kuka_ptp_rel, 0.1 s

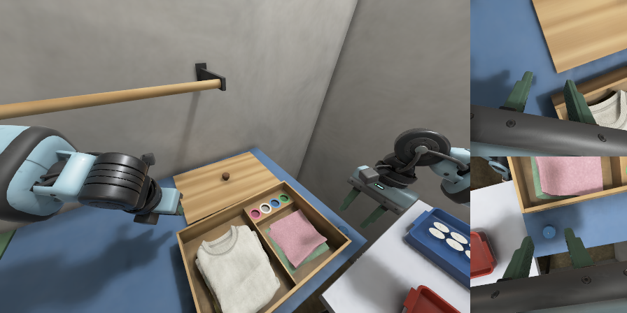R joints 104 66 -70 109 -78 94 -77, 447 -315 105, -13 24 -96, 87 50 1, 45. L joints 144 45 -116 132 75 -70 86, 456 175 111, 37 -2 -93, -6 -100 0, 46. Torso joints 367. Base. Head 0 38. Camera 215 0 481, 79 0 -61, 0 -100 0

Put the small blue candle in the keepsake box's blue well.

R: PTP_REL {A1 -0.26, A2 0.07, A3 -0.11, A4 -0.19, A5 -0.21, A6 -0.25, A7 -0.36}
L: PTP_REL {A1 -0.43, A2 1.86, A3 -1.09, A4 -0.89, A5 -1.74, A6 -0.22, A7 1.39}
